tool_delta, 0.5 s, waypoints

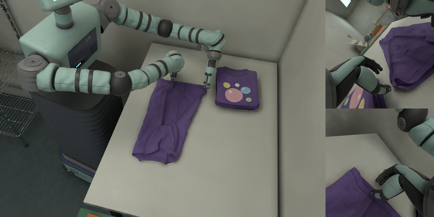R 53 992 975, -2 100 -8, 18 8 98, 23, tips 12 22 104, 18 57 105, 3 57 105. L 210 955 904, -4 98 -18, 21 18 96, 43, tips 12 -12 105, 18 -67 106, 3 -68 105. Base. Camera 1018, 0 79 62, 100 0 0

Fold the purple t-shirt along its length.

R506488464490499500506t501497500i500503500m500503500 L500500500500500500501t500500500i500500500m500500500 B500500500
